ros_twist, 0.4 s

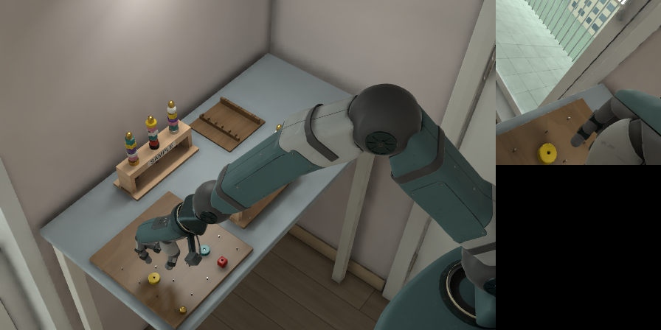R 531 363 55, -2 5 -100, 85 53 1, 16, tips 15 25 124, 16 68 126, 7 43 74. Base. Camera -91 673 1090, 51 -44 -74, -64 -76 2

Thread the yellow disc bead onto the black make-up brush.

twist: {linear: {x: -0.004, y: 0.026, z: -0.014}, angular: {x: 0.00, y: -0.01, z: 0.02}}
gripper: {position: 0.016}
thumb: {thumb_x: 0.000, thumb_y: 0.000, thumb_z: 0.000}
index: {index_x: 0.000, index_y: 0.000, index_z: 0.000}
middle: {middle_x: 0.000, middle_y: 0.000, middle_z: 0.000}
cmd_vel: {linear: {x: 0.000, y: 0.000}, angular: {z: 0.000}}
